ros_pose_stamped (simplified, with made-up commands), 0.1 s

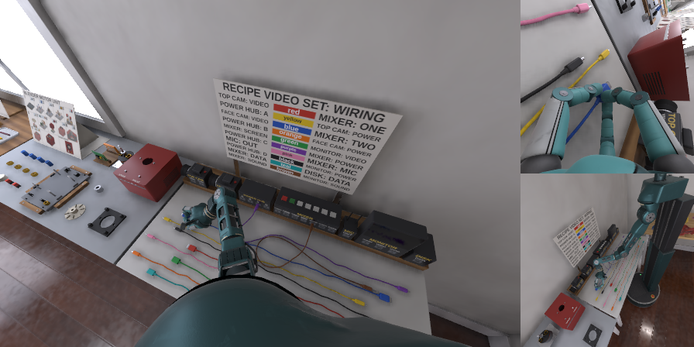R 585 155 42, 55 65 -53, 83 -36 42, 8, tips 0 -17 152, -1 -1 144, -16 9 151. Base. Head -18 50. Camera 104 -23 794, 61 -20 -76, -30 -95 0
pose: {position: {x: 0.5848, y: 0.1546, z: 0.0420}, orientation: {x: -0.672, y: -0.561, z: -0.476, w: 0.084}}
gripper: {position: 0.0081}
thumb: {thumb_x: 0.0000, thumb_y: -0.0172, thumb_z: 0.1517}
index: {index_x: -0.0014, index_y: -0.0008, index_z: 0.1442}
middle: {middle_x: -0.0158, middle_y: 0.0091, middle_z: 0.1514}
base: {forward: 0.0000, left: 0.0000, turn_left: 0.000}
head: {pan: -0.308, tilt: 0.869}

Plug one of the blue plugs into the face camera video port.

pose: {position: {x: 0.5848, y: 0.1535, z: 0.0459}, orientation: {x: -0.679, y: -0.552, z: -0.477, w: 0.078}}
gripper: {position: 0.0000}
thumb: {thumb_x: 0.0000, thumb_y: -0.0019, thumb_z: 0.1442}
index: {index_x: -0.0047, index_y: -0.0030, index_z: 0.1419}
middle: {middle_x: 0.0034, middle_y: -0.0020, middle_z: 0.1401}
